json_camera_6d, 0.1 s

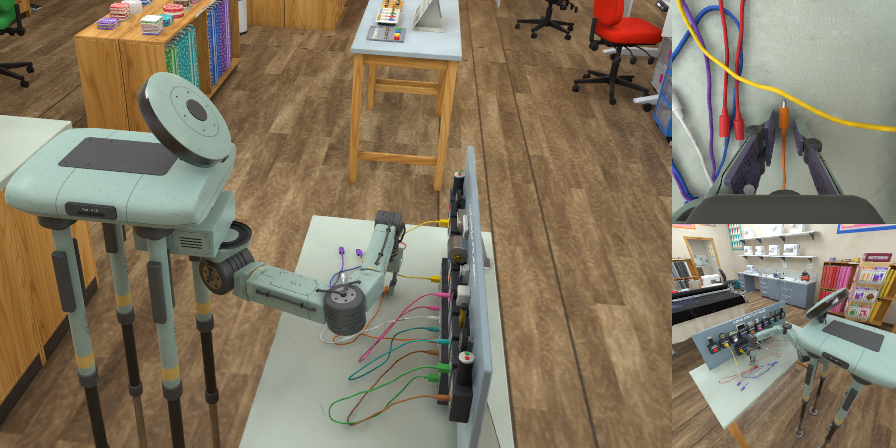R 145 190 2096, 1 78 63, 96 18 -23, 24. Base. Camera 1259, 3 -86 -52
{"arm": {"position": [0.145, 0.190, 2.096], "rotation": [0.290, -0.602, 0.744, 0.957, 0.177, -0.230], "gripper": 0.024}, "base": [0.000, 0.000, 0.000]}

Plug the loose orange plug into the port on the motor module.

{"arm": {"position": [0.146, 0.192, 2.097], "rotation": [0.289, -0.602, 0.744, 0.957, 0.176, -0.230], "gripper": 0.000}, "base": [0.000, 0.000, 0.000]}
